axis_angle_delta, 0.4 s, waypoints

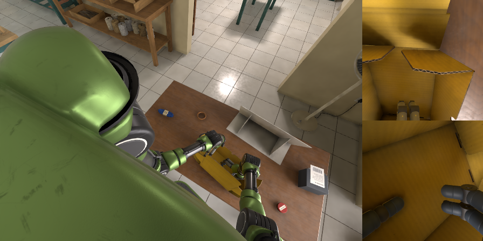R 413 -14 801, -12 54 -83, 35 81 48, 46, tips 0 -32 129, 12 31 131, -12 31 131. L 457 104 845, -8 -12 -99, 100 -6 -8, 126, tips 0 95 133, 12 -96 132, -12 -93 134. Base. Camera 76 46 1810, 35 34 -88, 70 -72 0

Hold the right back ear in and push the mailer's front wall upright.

right position: -0.2 -0.1 -0.7; rotation: 0.98 -0.07 0.20 0.9; gripper: 6.1; thumb: 0.0 -1.6 0.5; index: 0.0 0.0 0.0; middle: 0.0 0.0 0.0
left position: 0.0 0.1 -1.0; rotation: -0.13 -0.99 0.01 1.0; thumb: 0.0 0.0 0.0; index: 0.0 0.5 0.3; middle: 0.0 0.0 0.0
base: 0.0 0.0 0.0
